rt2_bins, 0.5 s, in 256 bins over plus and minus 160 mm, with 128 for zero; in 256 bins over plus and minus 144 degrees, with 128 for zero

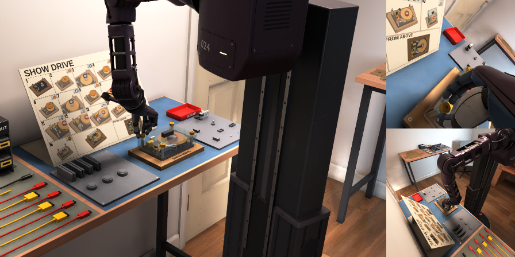R 29 -469 75, 0 0 -100, -91 -42 0, 21, tips 12 22 104, 20 56 106, 6 56 106, -9 34 55, -18 33 50. Base. Camera 719 799 754, -52 -75 -41, -83 55 6

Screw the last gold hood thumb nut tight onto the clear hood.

0 128 128 128 128 128 128 228 128 133 128 128 121 128 128 122 128 128 128 128 128 128 128 128 128 128
